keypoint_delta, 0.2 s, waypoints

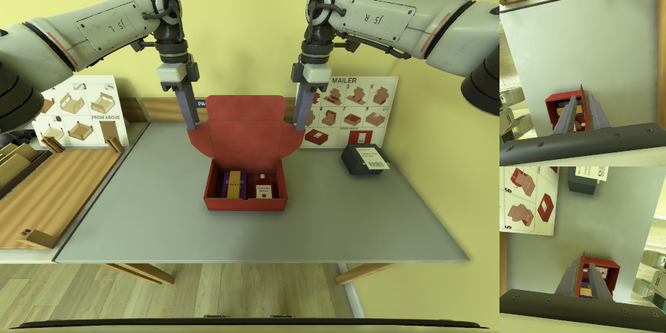R 151 290 442, 0 100 -3, 1 -3 -100, 30. L -174 289 445, 0 100 -2, 2 3 100, 30. Base. Head 0 48. Camera 527, 0 74 67, 100 0 0

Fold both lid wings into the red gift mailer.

R500522500500500500500500500 L499522500500500500500500500 B500500500 E500500
